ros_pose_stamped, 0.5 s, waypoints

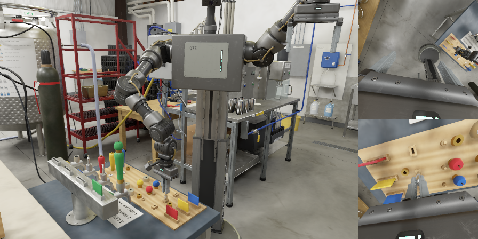R 439 -88 68, 0 0 -100, -43 -90 0, 8. L 493 397 671, 0 0 -100, 0 -100 0, 110. Base. Camera 1350 267 655, -92 -30 -26, -31 95 1
right_pose: {position: {x: 0.4390, y: -0.0882, z: 0.0677}, orientation: {x: -0.976, y: 0.219, z: 0.002, w: 0.000}}
right_gripper: {position: 0.0079}
left_pose: {position: {x: 0.4933, y: 0.3970, z: 0.6708}, orientation: {x: 1.000, y: 0.000, z: 0.000, w: 0.000}}
left_gripper: {position: 0.1100}
base: {forward: 0.0000, left: 0.0000, turn_left: 0.000}

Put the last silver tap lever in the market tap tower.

right_pose: {position: {x: 0.4419, y: -0.1610, z: 0.1477}, orientation: {x: -0.976, y: 0.219, z: 0.002, w: 0.000}}
right_gripper: {position: 0.0000}
left_pose: {position: {x: 0.4936, y: 0.3969, z: 0.6712}, orientation: {x: 1.000, y: 0.000, z: 0.000, w: 0.000}}
base: {forward: -0.0007, left: 0.0000, turn_left: -0.001}
